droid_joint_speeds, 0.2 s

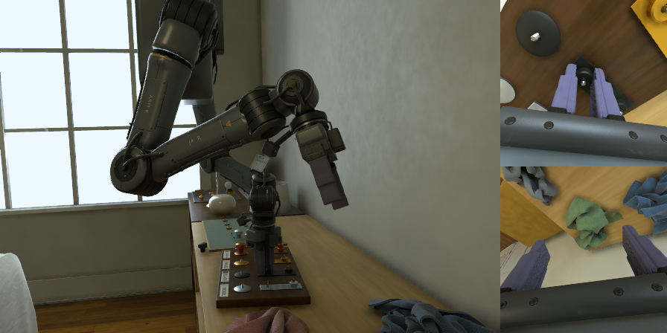R joints -24 5 30 139 -1 -99 0, 285 -480 327, 21 -39 -90, 42 86 -27, 94. L joints 5 10 -60 86 -42 -76 41, 221 -24 42, 0 0 -100, 87 50 1, 21. Torso joints 604. Base. Camera 77 -1115 448, 10 99 -9, 99 -10 -3

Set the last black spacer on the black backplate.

[0.00, 0.00, 0.00, 0.00, 0.00, 0.00, 0.00, 0.00, 0.00, 0.00, 0.00, 0.00, 0.00, 0.00, 0.00, 0.64, 0.000, 0.000, 0.000, 0.00]
